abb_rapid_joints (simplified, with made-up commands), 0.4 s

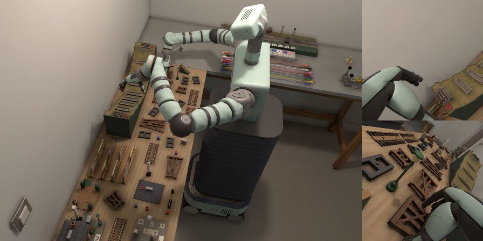R joints 34 55 -32 82 123 -88 -46, 462 -289 16, -2 0 -100, 6 100 0, 42, tips 13 2 104, 13 77 105, 5 36 62. L joints 87 69 -57 108 103 -100 90, 522 203 326, 0 0 -100, -100 0 0, 81, tips 13 10 103, 18 -89 104, 3 -90 105. Torso joints 296. Base. Camera 195 1228 1394, 6 -64 -76, -98 -17 7
T_ROB_R: MoveAbsJ [34.5,55.0,-32.2,81.7,123.0,-88.1,-46.1], v10, fine, tool0;
T_ROB_R: g_MoveTo 42.0;
T_ROB_R: Set_thumb [12.9,2.0,104.5];
T_ROB_R: Set_index [12.9,76.7,105.0];
T_ROB_R: Set_middle [5.3,36.4,62.3];
T_ROB_L: MoveAbsJ [87.4,69.2,-57.5,108.5,103.3,-100.4,90.3], v10, fine, tool0;
T_ROB_L: g_MoveTo 80.6;
T_ROB_L: Set_thumb [12.7,10.3,103.3];
T_ROB_L: Set_index [17.8,-89.0,104.3];
T_ROB_L: Set_middle [3.5,-89.5,105.2];
Set_torso [295.5];
Set_base [0.0,0.0,0.0];

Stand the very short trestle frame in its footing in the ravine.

T_ROB_R: MoveAbsJ [34.2,54.7,-32.2,81.4,122.5,-87.8,-46.5], v10, fine, tool0;
T_ROB_R: g_MoveTo 36.7;
T_ROB_R: Set_thumb [12.9,6.0,104.5];
T_ROB_R: Set_index [12.9,71.7,105.0];
T_ROB_R: Set_middle [5.3,36.4,61.6];
Set_base [-0.2,0.0,0.0];
